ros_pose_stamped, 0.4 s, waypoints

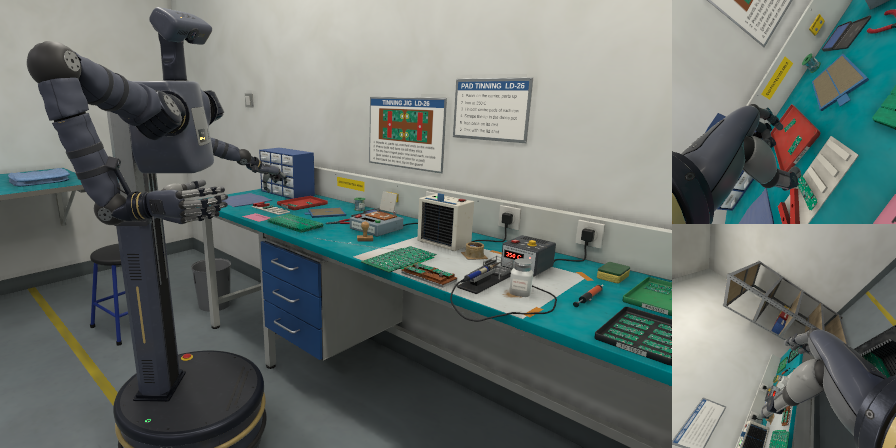R 278 -478 361, 79 59 15, 60 -80 -2, 96, tips 15 -12 123, 21 106 124, 4 106 125, -13 107 122, -28 104 102. L 236 696 119, 16 32 -93, -88 -37 -28, 45, tips 15 -6 120, 15 -88 122, 7 -43 74, -10 -40 66, -21 -39 60. Base. Camera 600 -1529 579, -4 96 -28, 100 4 -1
right_pose: {position: {x: 0.2779, y: -0.4779, z: 0.3606}, orientation: {x: -0.622, y: -0.198, z: -0.717, w: 0.246}}
right_gripper: {position: 0.0960}
right_thumb: {thumb_x: 0.0149, thumb_y: -0.0120, thumb_z: 0.1231}
right_index: {index_x: 0.0211, index_y: 0.1056, index_z: 0.1242}
right_middle: {middle_x: 0.0039, middle_y: 0.1063, middle_z: 0.1253}
right_ring: {ring_x: -0.0125, ring_y: 0.1067, ring_z: 0.1216}
right_little: {little_x: -0.0281, little_y: 0.1044, little_z: 0.1022}
left_pose: {position: {x: 0.2363, y: 0.6963, z: 0.1192}, orientation: {x: -0.828, y: 0.530, z: 0.019, w: 0.182}}
left_gripper: {position: 0.0449}
left_thumb: {thumb_x: 0.0151, thumb_y: -0.0059, thumb_z: 0.1204}
left_index: {index_x: 0.0149, index_y: -0.0882, index_z: 0.1218}
left_middle: {middle_x: 0.0066, middle_y: -0.0435, middle_z: 0.0738}
left_ring: {ring_x: -0.0097, ring_y: -0.0400, ring_z: 0.0662}
left_little: {little_x: -0.0211, little_y: -0.0391, little_z: 0.0597}
base: {forward: 0.0000, left: 0.0000, turn_left: 0.000}

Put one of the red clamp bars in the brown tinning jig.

right_pose: {position: {x: 0.2781, y: -0.4781, z: 0.3602}, orientation: {x: -0.622, y: -0.198, z: -0.717, w: 0.245}}
left_pose: {position: {x: 0.1434, y: 0.7870, z: 0.0449}, orientation: {x: -0.818, y: 0.575, z: -0.016, w: 0.020}}
left_gripper: {position: 0.0450}
left_thumb: {thumb_x: 0.0149, thumb_y: -0.0056, thumb_z: 0.1213}
left_middle: {middle_x: 0.0066, middle_y: -0.0435, middle_z: 0.0739}
left_little: {little_x: -0.0209, little_y: -0.0391, little_z: 0.0598}
base: {forward: -0.0003, left: 0.0000, turn_left: 0.000}
